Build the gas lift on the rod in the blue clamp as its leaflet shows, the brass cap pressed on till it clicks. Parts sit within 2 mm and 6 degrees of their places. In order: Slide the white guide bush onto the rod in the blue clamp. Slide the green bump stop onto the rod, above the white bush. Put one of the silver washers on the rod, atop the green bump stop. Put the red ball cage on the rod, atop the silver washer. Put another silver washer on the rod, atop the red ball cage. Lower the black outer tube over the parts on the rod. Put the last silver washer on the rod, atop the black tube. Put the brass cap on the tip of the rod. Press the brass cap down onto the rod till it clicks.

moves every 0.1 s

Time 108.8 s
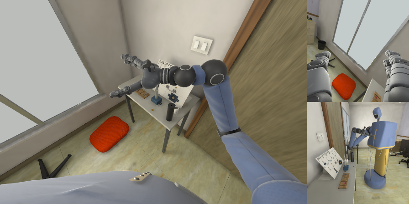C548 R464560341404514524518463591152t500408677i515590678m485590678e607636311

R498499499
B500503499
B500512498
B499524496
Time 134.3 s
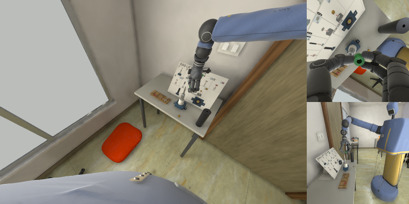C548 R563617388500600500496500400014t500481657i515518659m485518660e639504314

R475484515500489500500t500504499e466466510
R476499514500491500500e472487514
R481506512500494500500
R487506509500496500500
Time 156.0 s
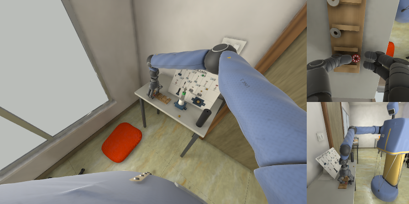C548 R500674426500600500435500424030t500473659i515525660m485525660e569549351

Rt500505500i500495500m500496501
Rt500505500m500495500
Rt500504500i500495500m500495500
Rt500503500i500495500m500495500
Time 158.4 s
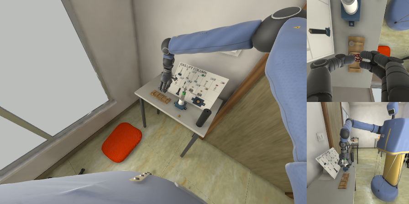C548 R526642412500600501436500424010t500482659i515514660m485515660e599522342

R534471481
R533471481
R533471481e528475480
R534470481e523464477
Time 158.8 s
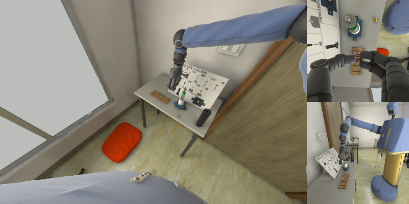C548 R541629404500600501436500424010t500482659i515514660m485515660e614512333

R531471482e521469478
R528474484e522481480
R522480488e517489485
R515486492
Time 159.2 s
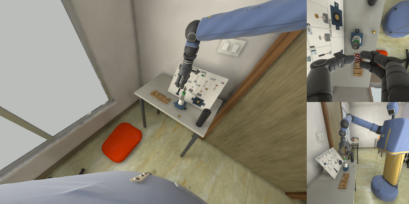C548 R552619398500600501436500424010t500482659i515514660m485515660e624500323

R507491495
hold
hold
hold
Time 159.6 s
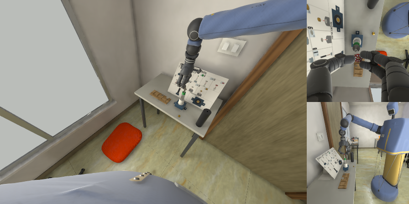C548 R554618397500600500436500424010t500482659i515514660m485515660e626499322

hold
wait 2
R498499500
hold
hold
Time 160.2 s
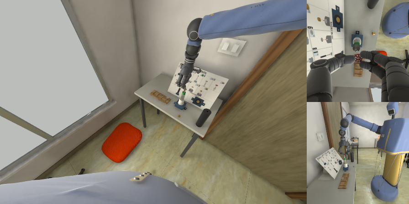C548 R554618397500600500436500424010t500482659i515514660m485515660e625499322

hold
hold
R501498498
R503499497
R504499497
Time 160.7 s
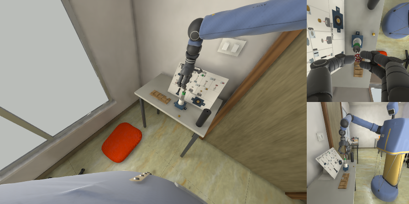C548 R555618396500600500436500424010t500482659i515514660m485515660e626499321

R504499497
R504499498
R503499498
R503499497
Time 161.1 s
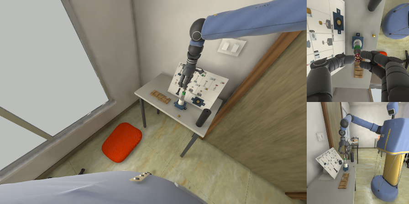C548 R557619396500600500436500423010t500482659i515514660m485515660e628499320

R504499497
R503501498
R501502499
R499503499
